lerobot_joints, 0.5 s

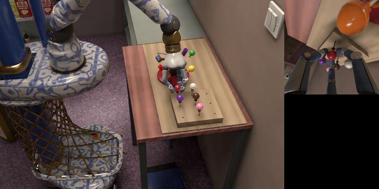R joints 30 35 27 109 -59 45 25, 522 -170 93, 11 -40 -91, 98 21 2, 23, tips 0 -19 147, 18 11 147, -16 9 148. Torso joints 543. Base. Camera 390 -1074 916, -1 73 -69, 100 -2 -4
{"j1.pos": 30.1, "j2.pos": 34.6, "j3.pos": 26.7, "j4.pos": 109.2, "j5.pos": -58.7, "j6.pos": 45.1, "j7.pos": 24.6, "grip.pos": 16, "thumb_x.pos": 0.0, "thumb_y.pos": -19.1, "thumb_z.pos": 147.2, "index_x.pos": 18.3, "index_y.pos": 10.5, "index_z.pos": 147.1, "middle_x.pos": -15.7, "middle_y.pos": 9.0, "middle_z.pos": 147.6, "t1.pos": 542.7, "forward.pos": 0.0, "left.pos": 0.0, "turn_left.pos": 0.0}

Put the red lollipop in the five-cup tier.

{"j1.pos": 31.1, "j2.pos": 32.1, "j3.pos": 27.9, "j4.pos": 109.2, "j5.pos": -56.0, "j6.pos": 46.6, "j7.pos": 21.9, "grip.pos": 5, "thumb_x.pos": 0.0, "thumb_y.pos": -11.9, "thumb_z.pos": 144.4, "index_x.pos": 9.2, "index_y.pos": 4.8, "index_z.pos": 143.5, "middle_x.pos": -8.3, "middle_y.pos": 4.8, "middle_z.pos": 142.8, "t1.pos": 542.8, "forward.pos": 0.1, "left.pos": 0.0, "turn_left.pos": 0.0}
